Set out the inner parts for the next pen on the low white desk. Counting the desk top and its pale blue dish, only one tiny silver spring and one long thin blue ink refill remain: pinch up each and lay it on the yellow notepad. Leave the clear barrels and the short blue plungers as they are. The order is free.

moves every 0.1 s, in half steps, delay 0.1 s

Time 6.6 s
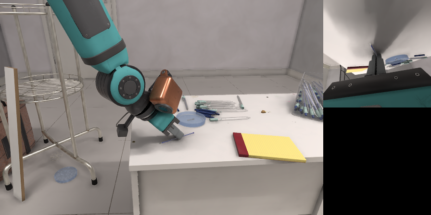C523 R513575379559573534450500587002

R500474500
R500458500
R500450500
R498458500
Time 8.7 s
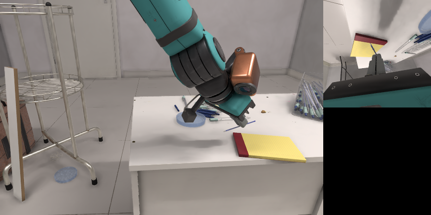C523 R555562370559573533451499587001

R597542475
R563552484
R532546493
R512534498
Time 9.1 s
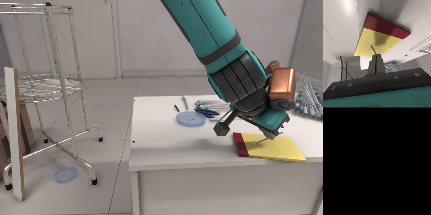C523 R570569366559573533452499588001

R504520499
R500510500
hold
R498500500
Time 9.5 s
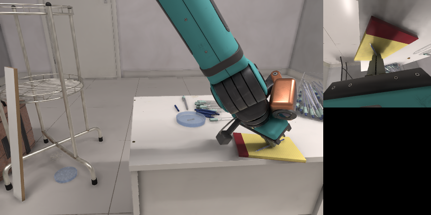C523 R571573366560573533452500588001

hold
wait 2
R498496500500502500517
hold
hold
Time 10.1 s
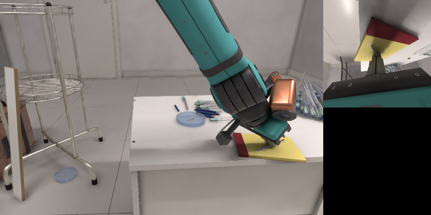C523 R571573366560573533452500588009

hold
R498490500
R498476500
R489454508
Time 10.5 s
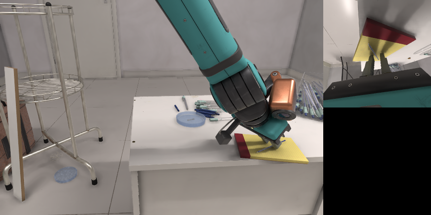C523 R571572366560573533453500588018

R472432522
R449430540500502498500
R430450556500504498500
R419474564
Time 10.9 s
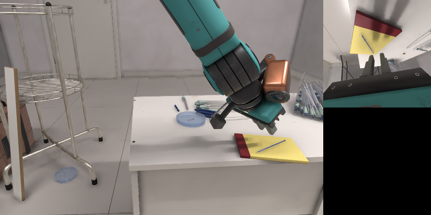C523 R566563370560573533453500588018

R416490565500504500500
R416496565500504500500
R416498565500506498500
R417500563
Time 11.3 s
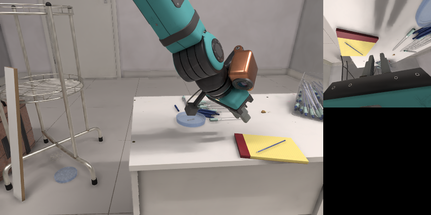C523 R554561380562572531455500589018

R414502567500506498500
R405500576
R402502581500506500500
R405514586500506500500
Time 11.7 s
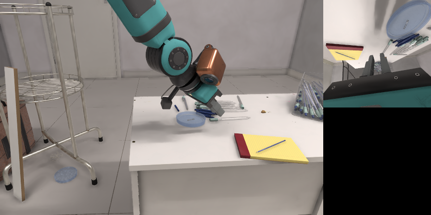C523 R540562391563572529458500591018

R419526584
R444536568500504500500
R470536548
R487526528
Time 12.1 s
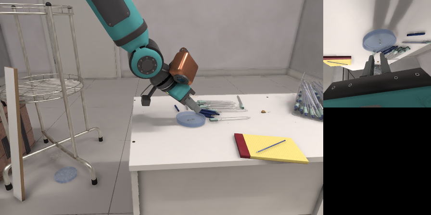C523 R527566403564572527460500592018

R495514515
hold
hold
hold
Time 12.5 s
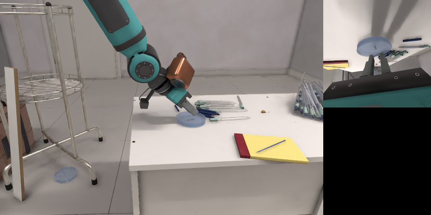C523 R526569406564572527461500592018

hold
R500508500
R502518502
R502524502
R502524502
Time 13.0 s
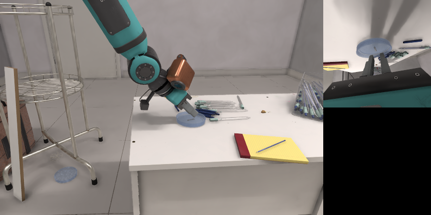C523 R527571406564572527461500592018

R500518500
R500510500
hold
hold
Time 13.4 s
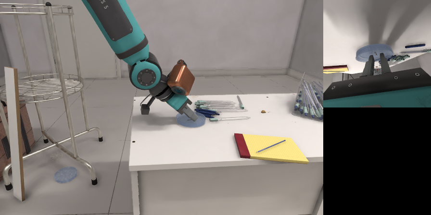C523 R527574406564572527461500592018

R498498500
R498498500500502498497
hold
R498498500500500500497
R498498500500500500500
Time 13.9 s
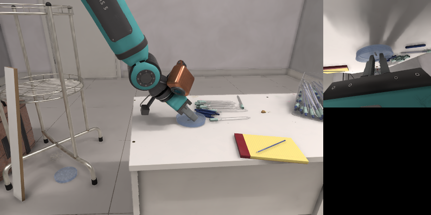C523 R527574406565571527461500592012

R498498500500500500497
hold
R500498500500500500497
hold
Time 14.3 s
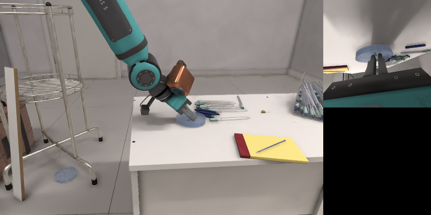C523 R527574406565571527461500592003

hold
hold
R498494500
R498486500
R498472500
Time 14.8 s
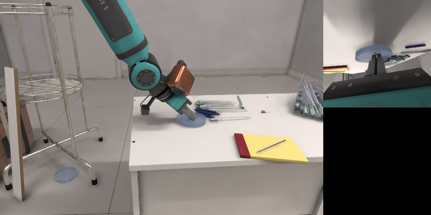C523 R527574406564572527461500592003

R498454500
R498450500
R498458500
R498474500
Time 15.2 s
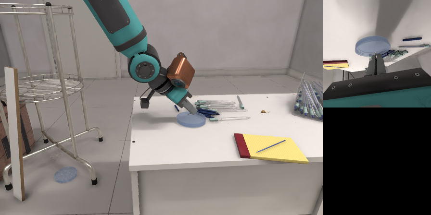C523 R527568406564572527461500592003

hold
hold
hold
R509492491
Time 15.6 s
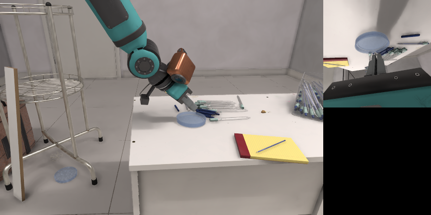C523 R527566406564572527461500592003

R522486479500502500500
R546476457500510500500
R567470436500518500500
R590470417500528500500
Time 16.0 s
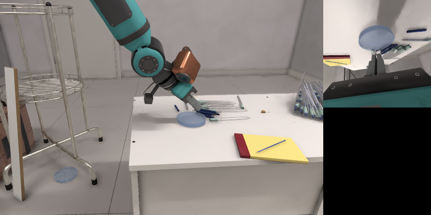C523 R531564403565572525463500593003

R604474407500534498500
R609484400500536498500
R610492398500538498500
R610504396500538500500
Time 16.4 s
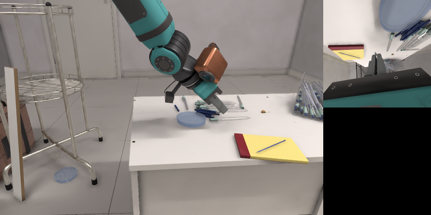C523 R548561388569571514480500598003

R605520402500538500500
R586540421500530500500
R560556443498522500500
R531552469
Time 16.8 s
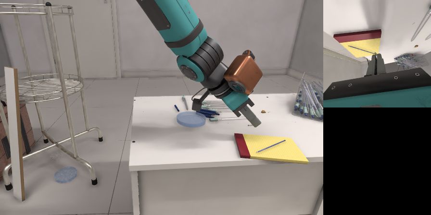C523 R565565374569572501499499600003

R515540484
R503524494500502498500
R500514498
hold
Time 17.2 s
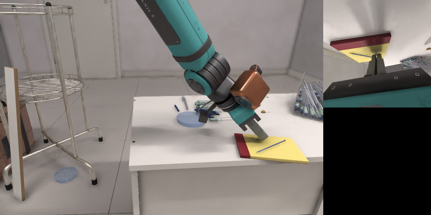C523 R568572371570572498503500600003

hold
hold
hold
R498496500500500500515
hold
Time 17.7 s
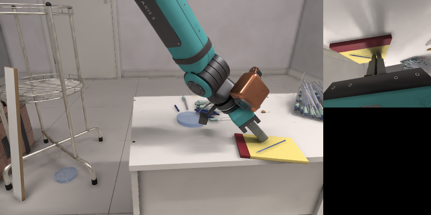C523 R568573371570572498503500600003

hold
hold
R498492500
R498484500
R494466501500500498500
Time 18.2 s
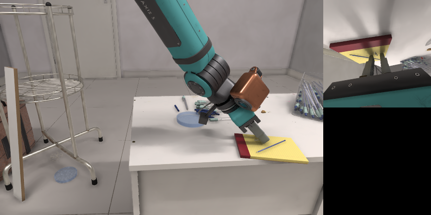C523 R568573371570572498503500600018

R486444500499498496500
R473422502499498494517
R459406501499498494500
R449402502501498494530
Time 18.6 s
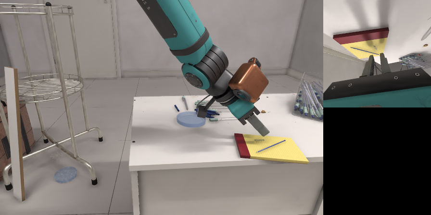C523 R566566371571570498502500600022

R443410501501498494500
R449428502499498494508
R461448502499498496500
R475466502
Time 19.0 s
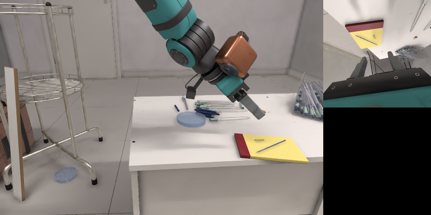C523 R558551371573568499501500600060

hold
hold
hold
R498496500
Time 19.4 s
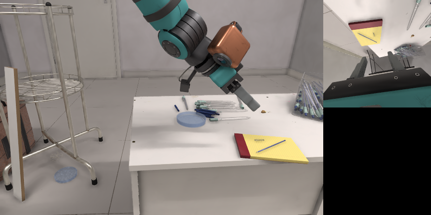C523 R555548371574567499501500600060

hold
hold
hold
hold
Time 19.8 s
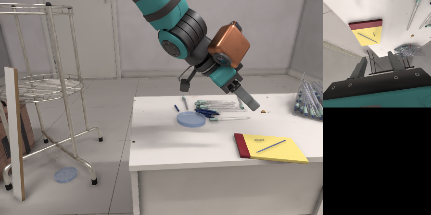C523 R555548371574567499501500600060

hold
hold
hold
hold
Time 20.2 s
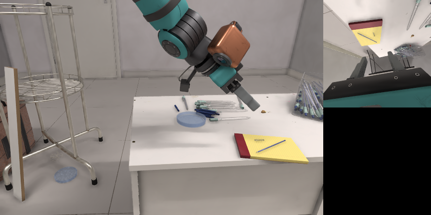C523 R555548371574567499501500600060

done
